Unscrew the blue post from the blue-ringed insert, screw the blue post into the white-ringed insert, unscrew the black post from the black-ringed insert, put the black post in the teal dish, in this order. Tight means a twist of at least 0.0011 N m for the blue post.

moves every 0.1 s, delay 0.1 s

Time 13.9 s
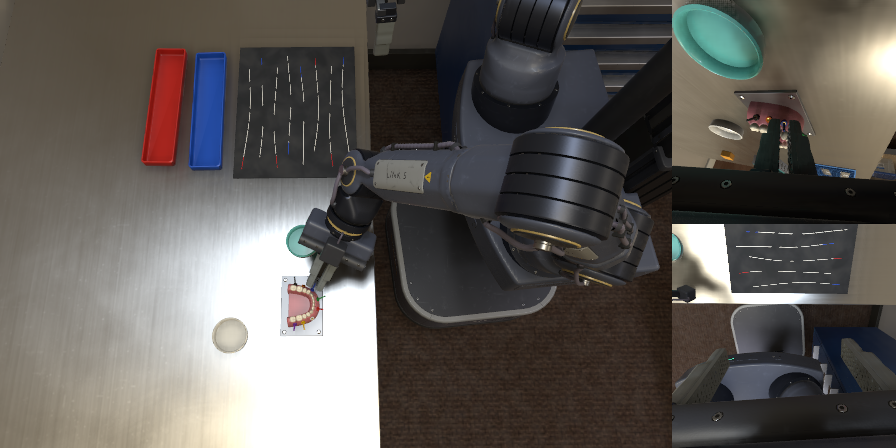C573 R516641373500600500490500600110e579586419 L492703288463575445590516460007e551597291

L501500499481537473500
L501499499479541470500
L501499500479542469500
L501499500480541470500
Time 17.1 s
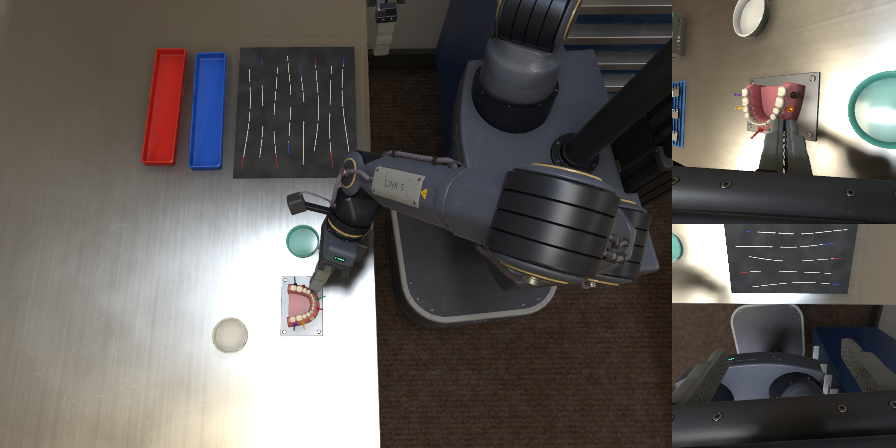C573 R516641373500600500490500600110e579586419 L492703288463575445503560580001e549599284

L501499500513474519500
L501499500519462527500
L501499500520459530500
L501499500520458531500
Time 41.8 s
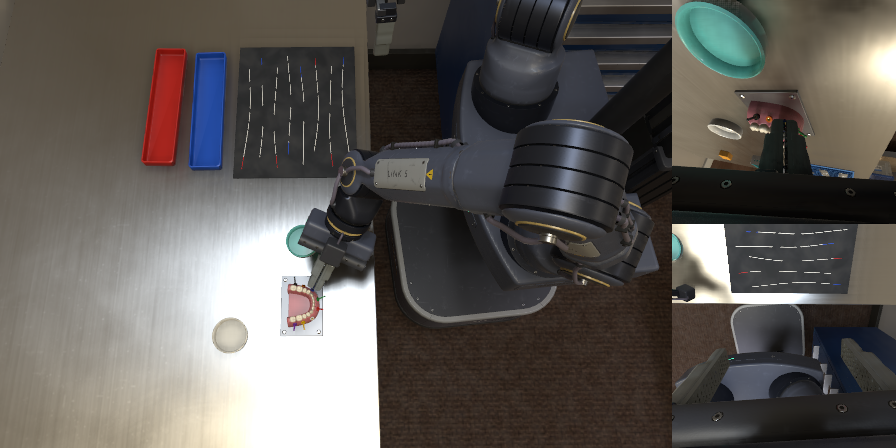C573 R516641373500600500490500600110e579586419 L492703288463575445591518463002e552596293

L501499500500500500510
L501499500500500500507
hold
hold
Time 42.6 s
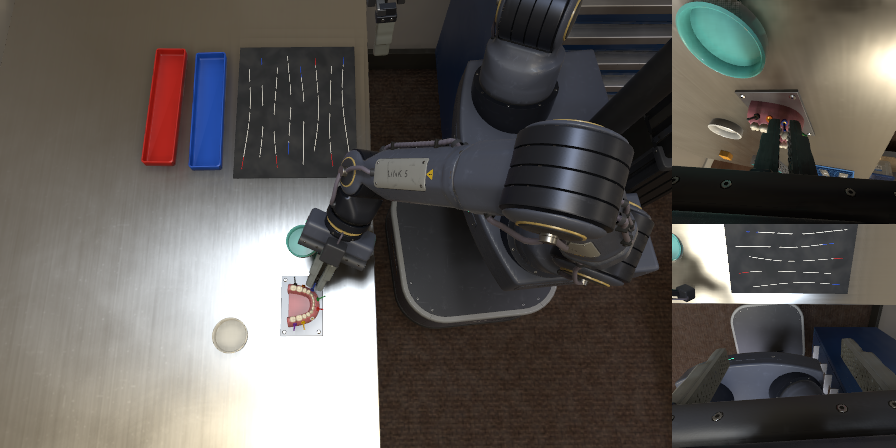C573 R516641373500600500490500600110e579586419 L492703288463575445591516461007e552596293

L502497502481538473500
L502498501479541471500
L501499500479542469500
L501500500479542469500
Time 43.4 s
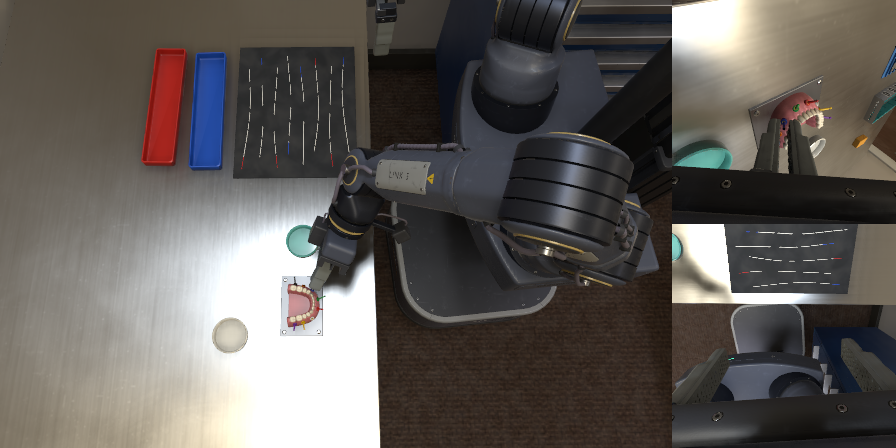C573 R516641373500600500490500600110e579586419 L493703288462575445481436425007e552597290

L501499500479542470500
L501500500479542469500
L501499499479542469500
L500500499479542469500
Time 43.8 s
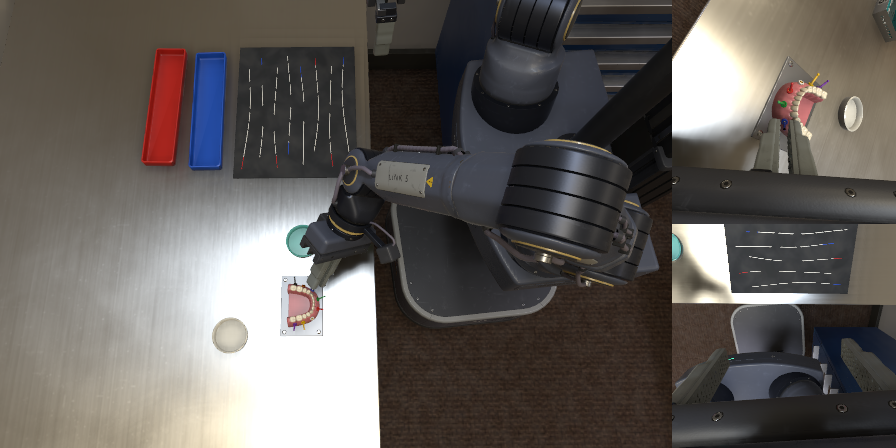C573 R516641373500600500490500600110e579586419 L493703289463575446421444477007e551597288

L501500499479542470500
L501500500479542470500
L501499500480541470500
L500499500480541470500
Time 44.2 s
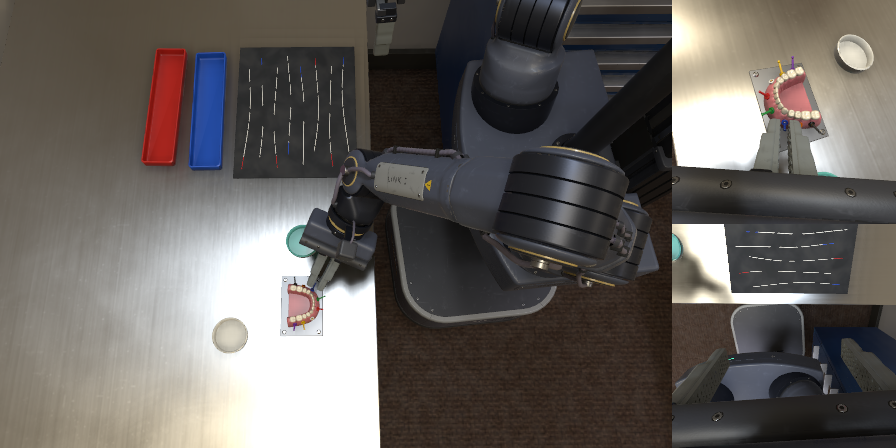C573 R516641373500600500490500600110e579586419 L493703288463575445411487543007e551598287

L500500500479542470500
L501500500479542470500
L501500500479542469500
L501499499479543469500
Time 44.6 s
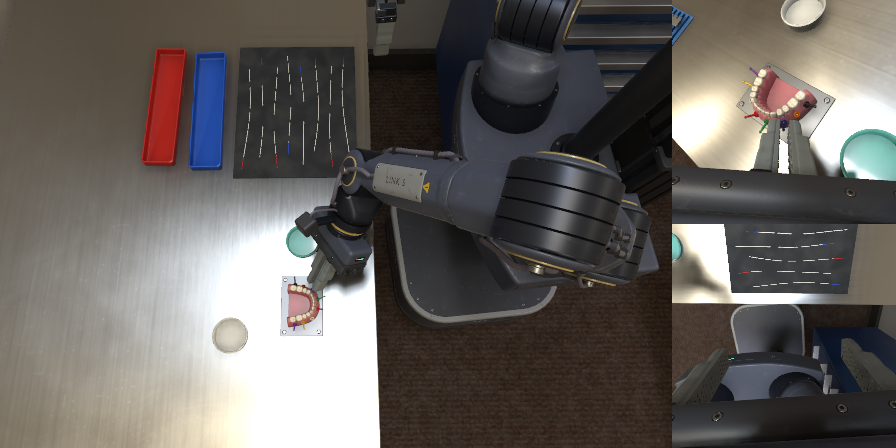C573 R516641373500600500490500600110e579586419 L492703288463575445457539582007e550598286

L501500499484534476500
L501500500492516489500
L501499500
hold
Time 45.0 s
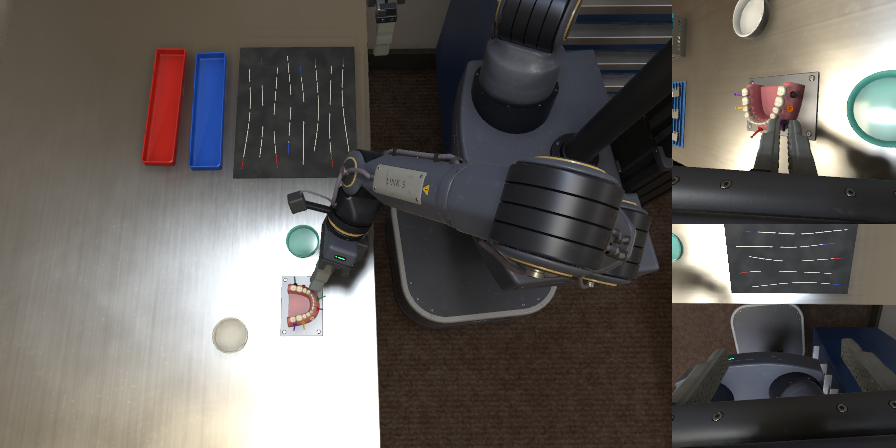C573 R516641373500600500490500600110e579586419 L492703288463575445503560580007e550599285

hold
L501500500501499500497
hold
L501499500500500500500
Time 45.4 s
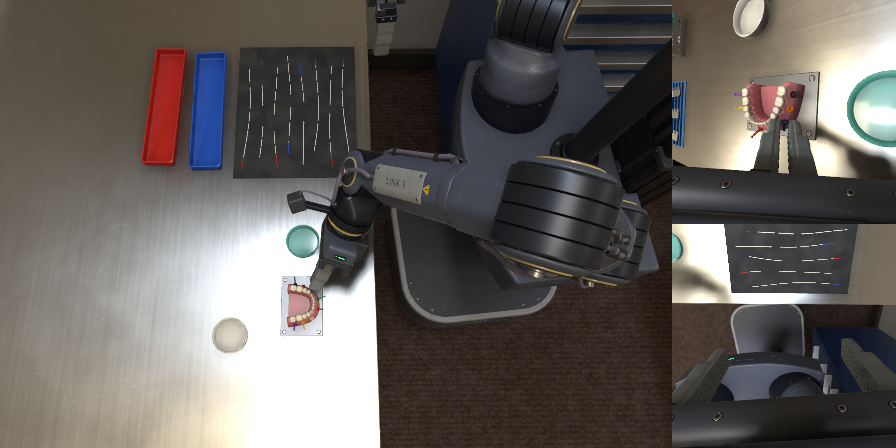C573 R516641373500600500490500600110e579586419 L492703288463575445503560580007e550599285

L501499500
L501499500500500500497
hold
L501499500504491507500
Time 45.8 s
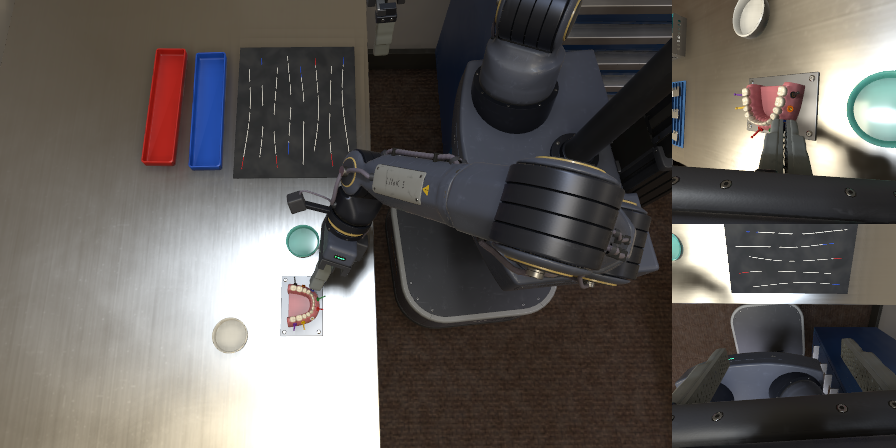C573 R516641373500600500490500600110e579586419 L492703288463575445503560580001e550599285

L501499500512475519500
L501499500519462528500e500500499
L501499500521458531500
L501499500521458530500
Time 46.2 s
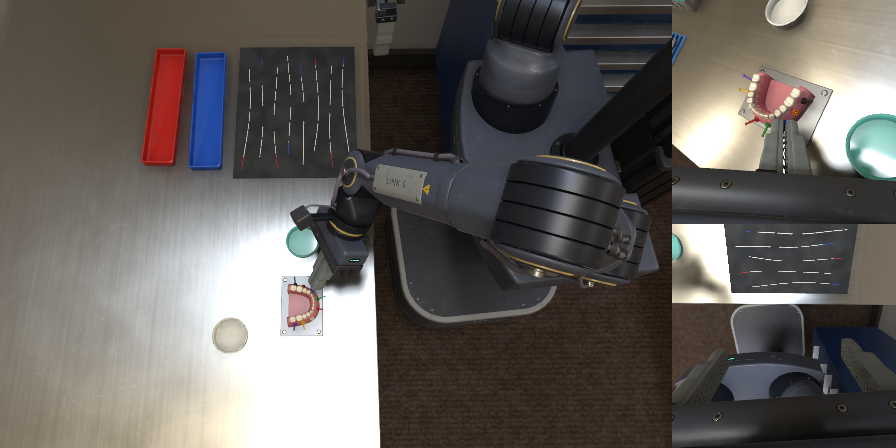C573 R516641373500600500490500600110e579586419 L492703288463575446456537582001e550599285

L501499500521458530500
L501498500520458530500
L501498500520458531500
L501498501520458531500
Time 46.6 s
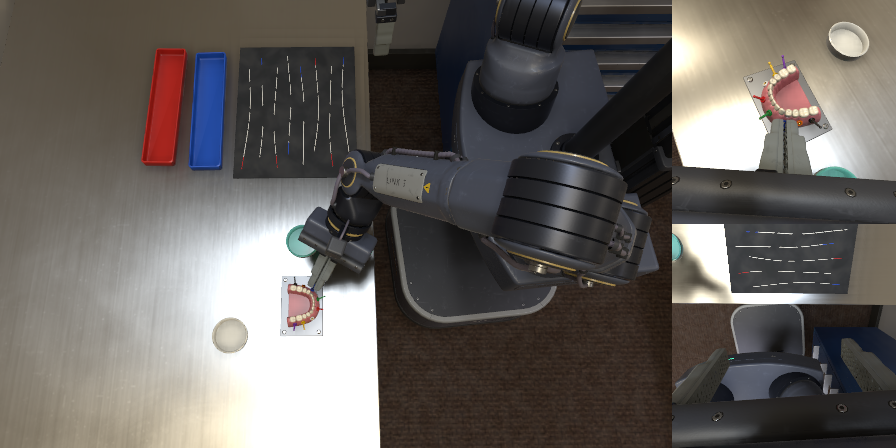C573 R516641373500600500490500600110e579586419 L492703288463575446410485541001e550598286

L502498501521458530500
L502498501521458531500
L502498501520458531500
L502498501520458530500
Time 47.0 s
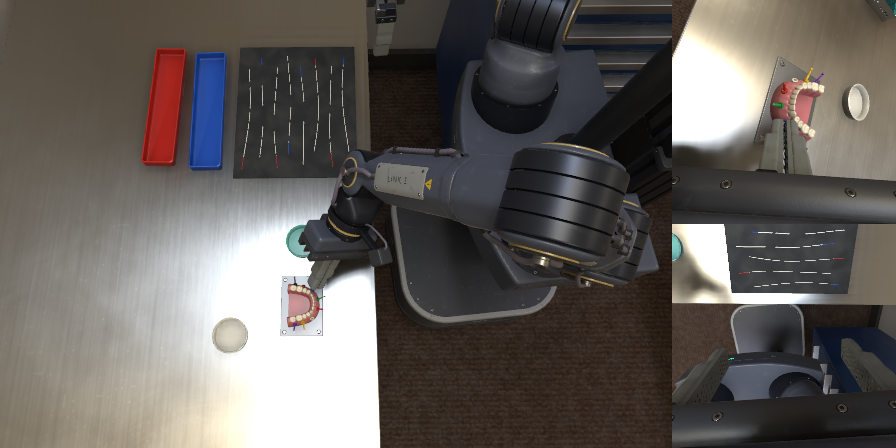C573 R516641373500600500490500600110e579586419 L492703288462575446422442474001e551597288

L502498501521459530500
L502498501521459530500
L502498501520459530500
L502498501521457531500
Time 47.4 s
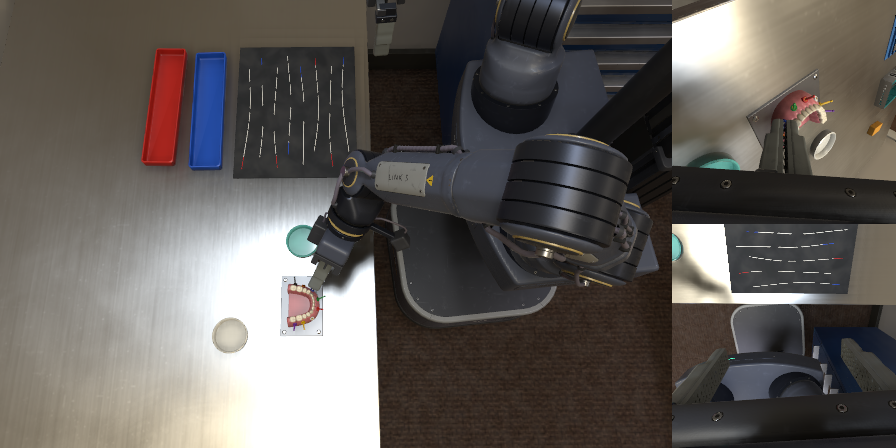C573 R516641373500600500490500600110e579586419 L492703288462575446484437424001e552597290

L502498501521458530500e500500501
L502498501521458530500
L502498501521459530500
L502498501520459530500
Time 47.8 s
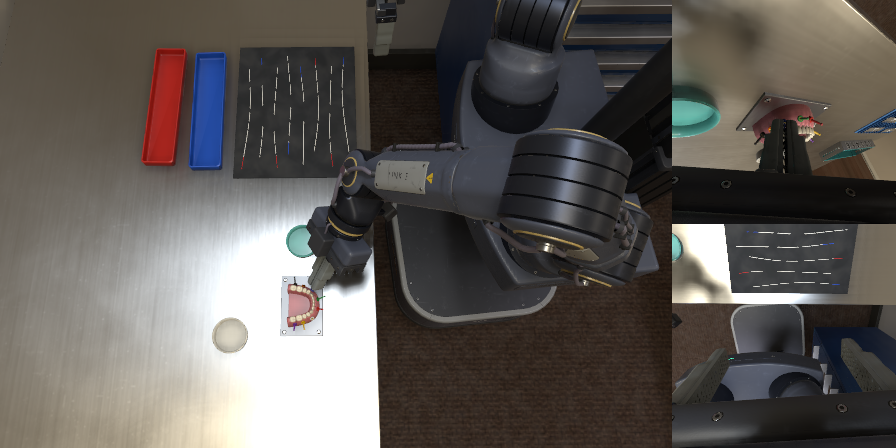C573 R516641373500600500490500600110e579586419 L492703288463575445556472422001e552597291

L502498501521458530500
L502497502516467524500
L503496502508485512500
L503496503502496503500
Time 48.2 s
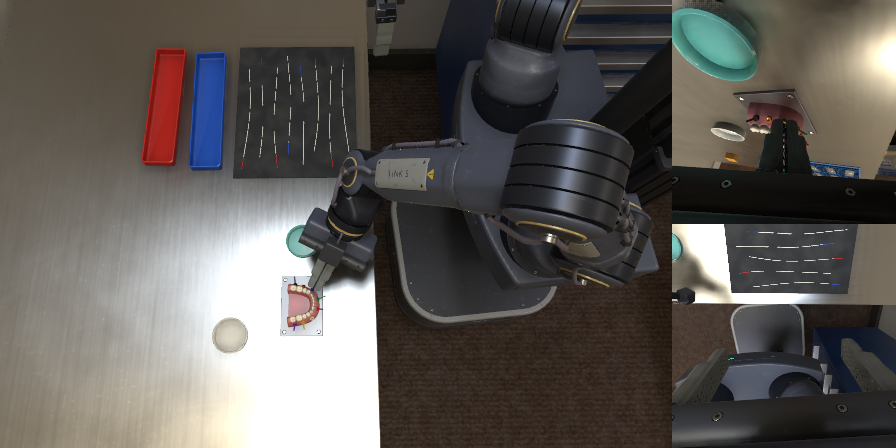C573 R516641373500600500490500600110e579586419 L492703288463575445590516460001e552596293

hold
hold
L501499500500500500500
hold
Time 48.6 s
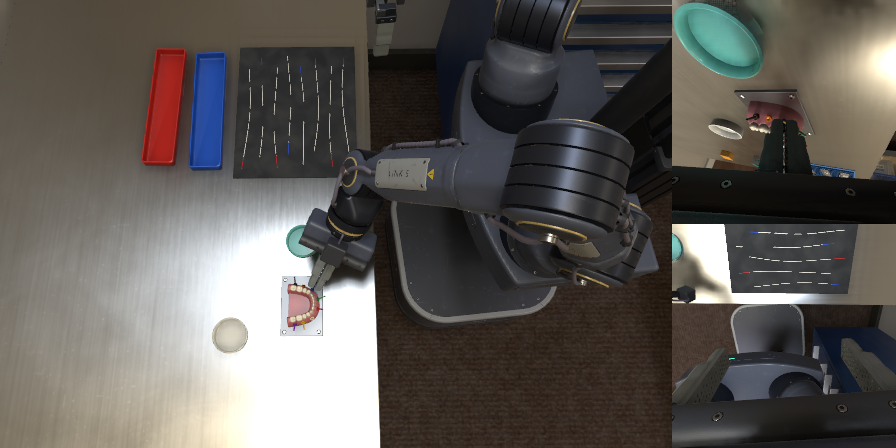C573 R516641373500600500490500600110e579586419 L492703288463575445591518462002e552596293

hold
hold
L502499501500500500510
L502499501500500500507
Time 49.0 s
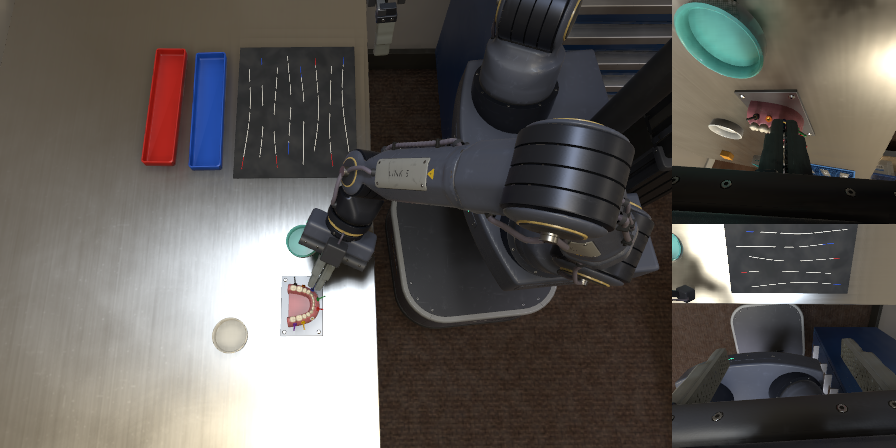C573 R516641373500600500490500600110e579586419 L492703288463575445591518462002e552596293

hold
hold
L501499500499501499500
L501498500493515490500
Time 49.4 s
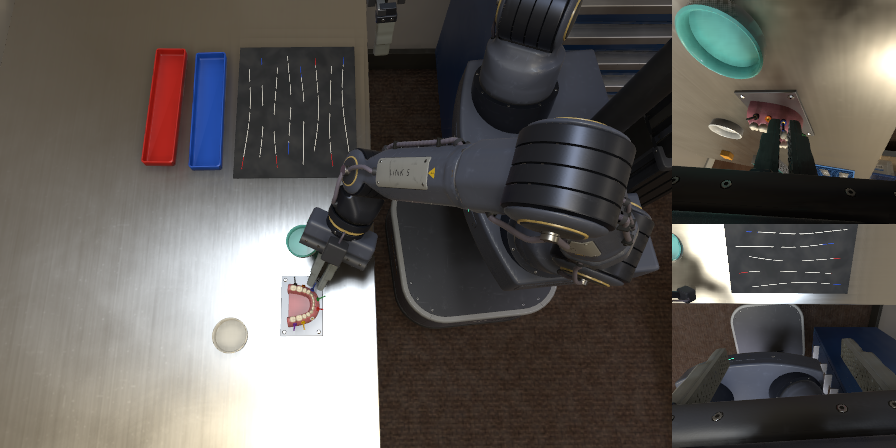C573 R516641373500600500490500600110e579586419 L493703288463575445591517462007e552596293

L501497501485531478500
L502498501480540471500
L501499500479541470500
L500500500479542469500
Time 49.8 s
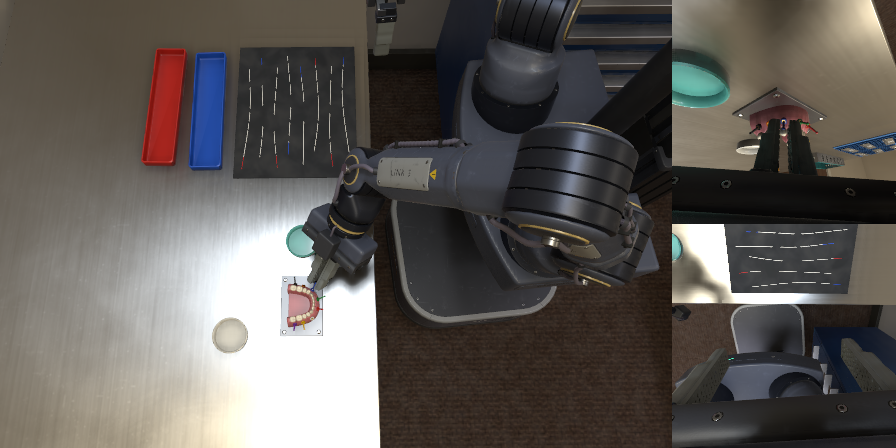C573 R516641373500600500490500600110e579586419 L493702289462575445564478426007e553596292

L500500500480541470500
L501500499479542470500
L501500499479541470500
L500500499479541470500
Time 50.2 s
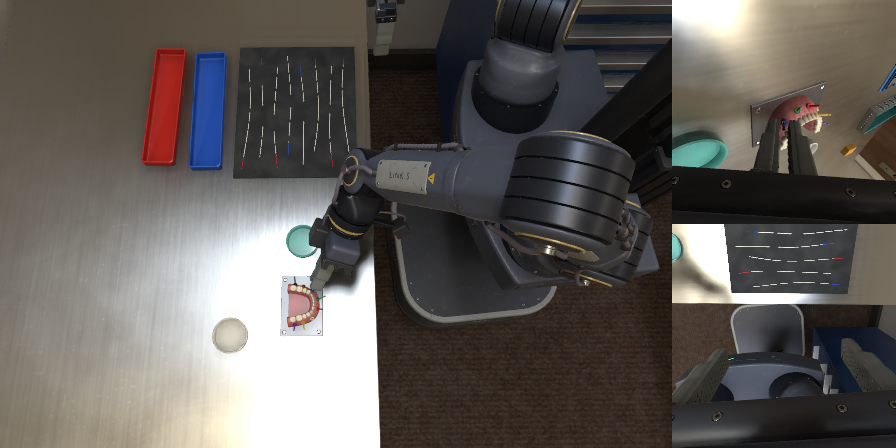C573 R516641373500600500490500600110e579586419 L493703288462575445494439421007e552597290

L500500500480542470500
L501500500480542470500
L501500499479542469500
L500500499478542469500
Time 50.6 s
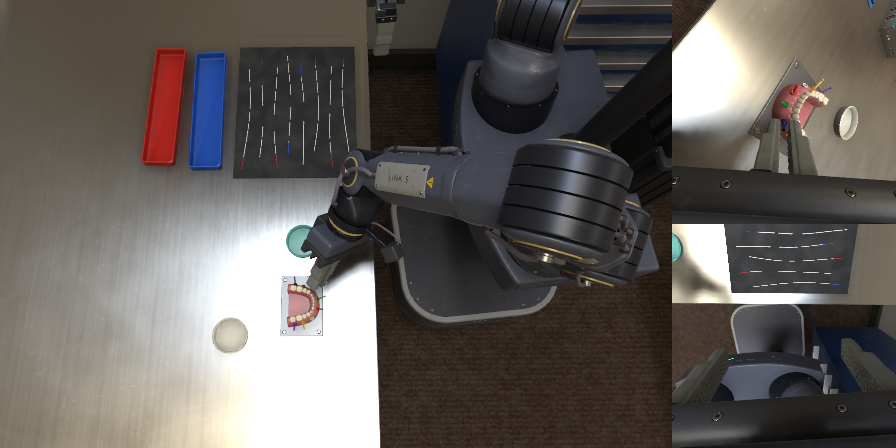C573 R516641373500600500490500600110e579586419 L492703288463575446428439465007e551597288

L500500500479540471500
L501500500482525481500
L501499499484507494500
L501499499484498501500
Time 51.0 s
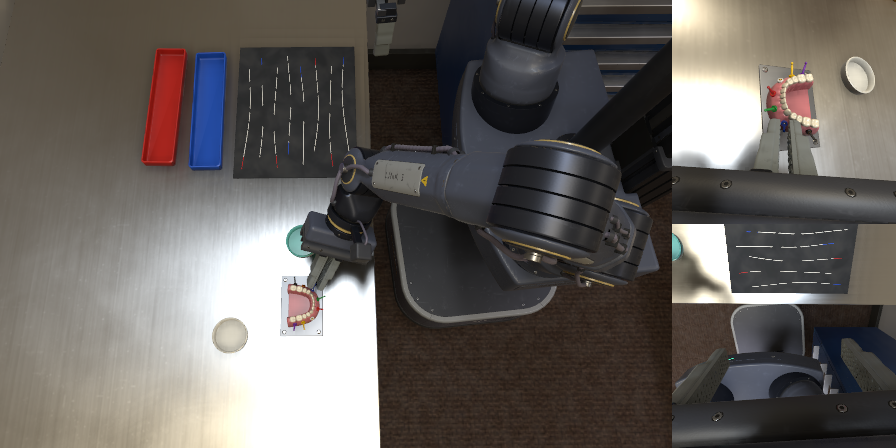C573 R516641373500600500490500600110e579586419 L492703288463572441407467517007e550598289

L501498500484495503500
L500498500484494504500
L501499500484494504500
L501499500485495503500
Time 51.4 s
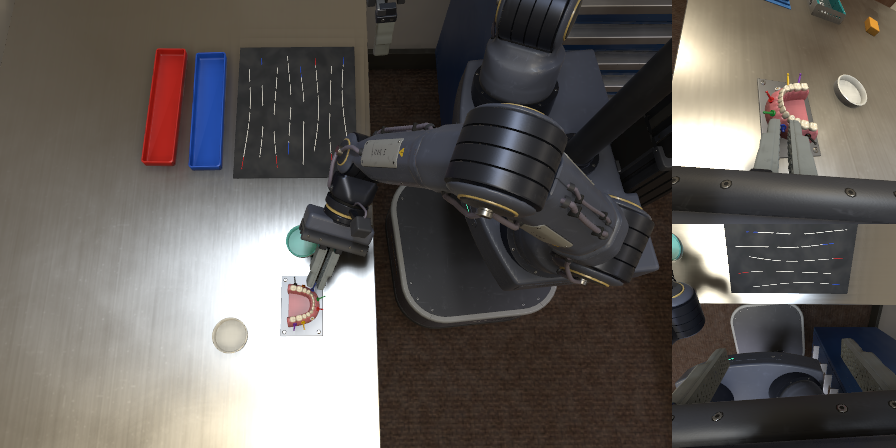C573 R516641373500600500490500600110e579586419 L492703288465555424407467518007e542603301

L501499500485495503500
L501499500490496502500
hold
hold
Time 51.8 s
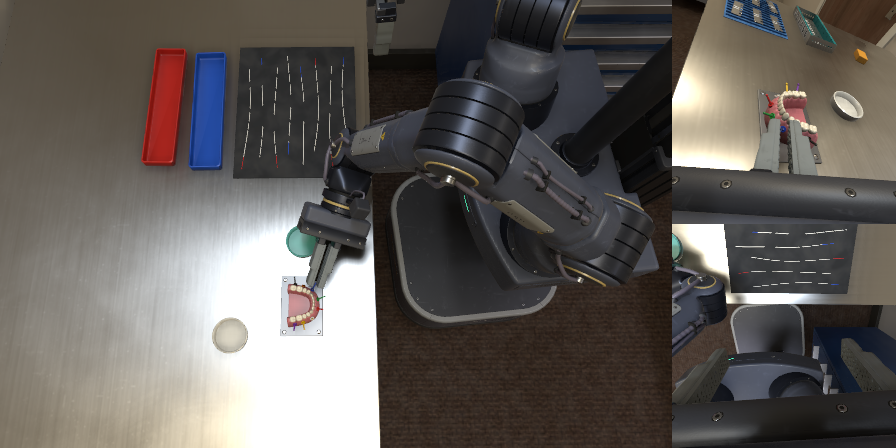C573 R516641374500600500490500600110e579586419 L492703288469539413407467518007e536611311

hold
hold
L501500499
hold
L501500499
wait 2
L501500500500500501497
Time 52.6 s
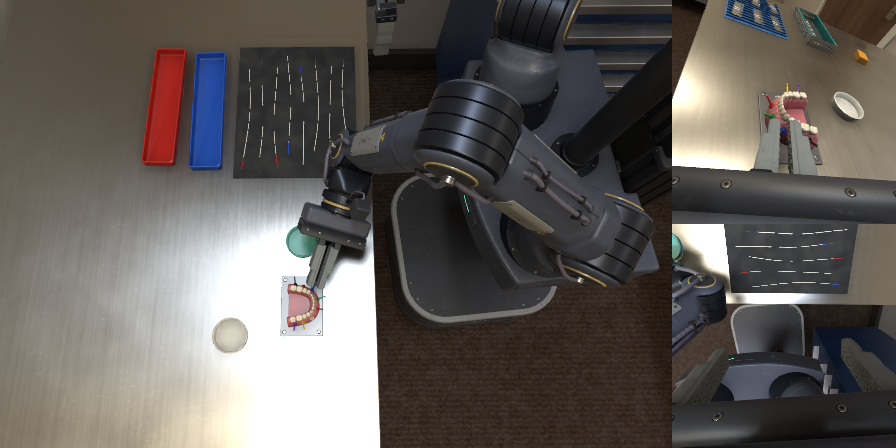C573 R516641373500600500490500600110e579586419 L492703288469539413407467518007e536611311

hold
L501499500500500500500
hold
hold
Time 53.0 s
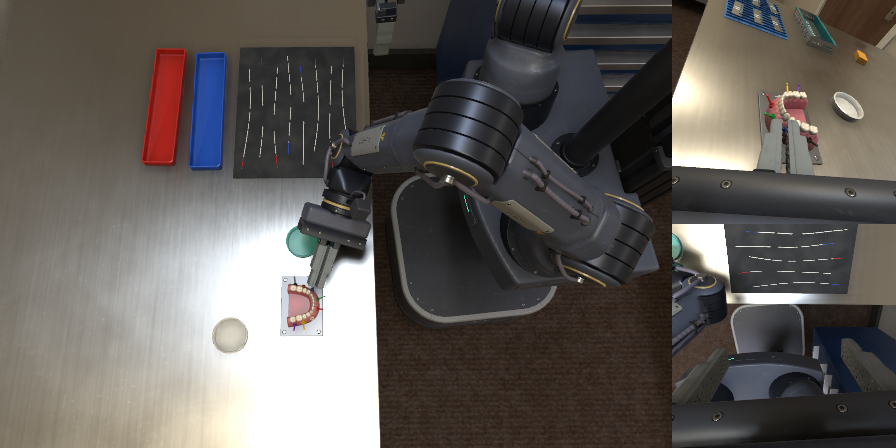C573 R516641373500600500490500600110e579586419 L492703288469539413407467518002e536611312

L501499500500500500497
hold
hold
L501500499501498502500e498502496
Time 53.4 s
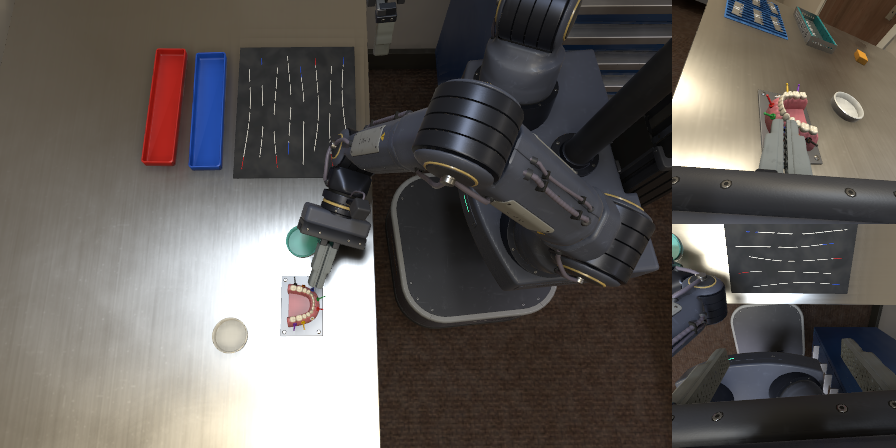C573 R516641373500600500490500600110e579586419 L492703288469539413407467518001e536611312

L501500499504492506500
L501500500506487509500
L501499500507485511500
L501499500508486511500
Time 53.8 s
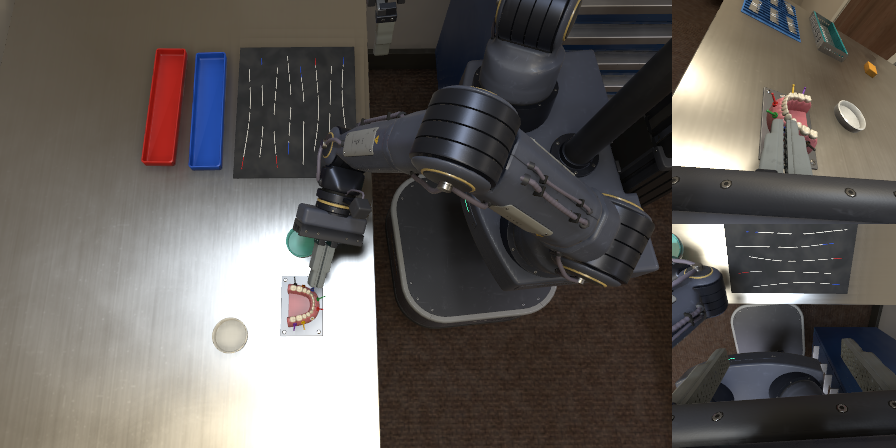C573 R516641373500600500490500600110e579586419 L492703288477542412409458504001e535611310

L501499500508486511500
L501499500508485511500
L501499500507485511500
L501499500507486511500
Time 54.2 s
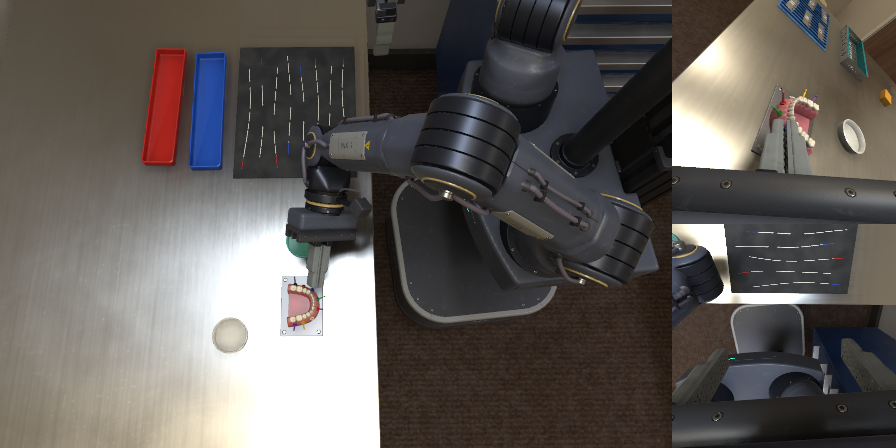C573 R516641373500600500490500600110e579586419 L492703288489550414419445479001e535611308

L501499500507485512500
L501499500507485511500
L501499500507485511500
L501499500507486511500
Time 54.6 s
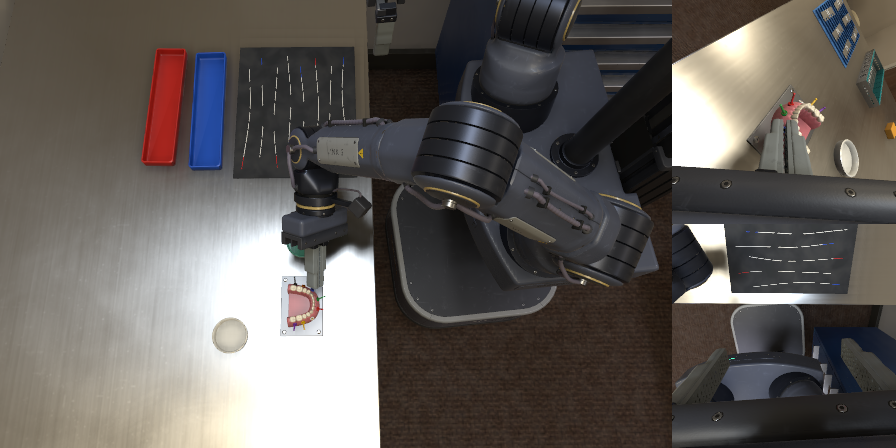C573 R516641373500600500490500600110e579586419 L493703288499558418436437456002e535611305

L501499500507486511500
L501499500507485511500
L501499500507485511500
L501499500508486511500
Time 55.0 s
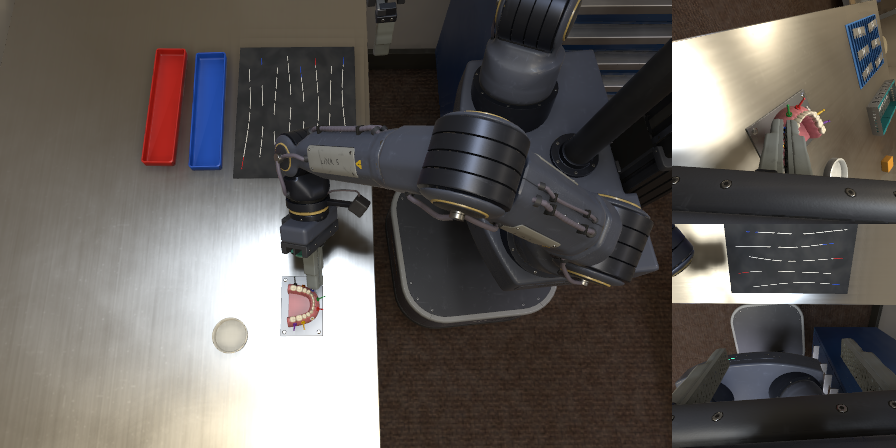C573 R516641373500600500490500600110e579586419 L493703288506567426459434437002e536609302

L501499500508486511500
L501499500507485511500
L501499500507485511500
L501499500507485511500
